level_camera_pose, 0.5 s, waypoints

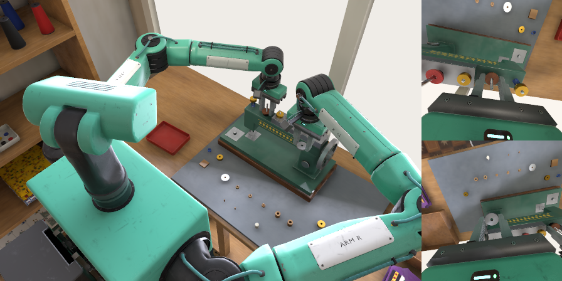R 226 769 624, 0 100 0, -74 0 67, 31. L 147 830 837, -1 100 0, -75 -1 67, 31. Base. Camera 1068, -5 76 65, 100 6 0
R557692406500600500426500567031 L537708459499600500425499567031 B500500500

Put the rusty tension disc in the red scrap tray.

R557692406500600500426500567000 L534687460499600500425499567000
